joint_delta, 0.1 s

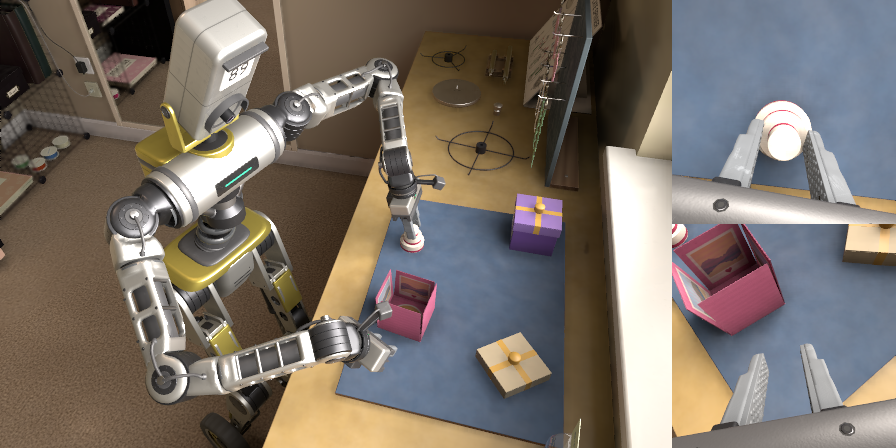R joints 55 27 -49 89 -98 77 -38, 501 -30 124, 7 64 -76, 99 -11 0, 30. L joints 55 83 -72 133 -117 76 71, 342 327 68, 22 8 -97, 32 -95 0, 37. Torso joints 441. Base. Camera 854 -546 1073, -47 54 -70, 78 63 -5

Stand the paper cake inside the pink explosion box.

L500500500500500500500498 B500500500
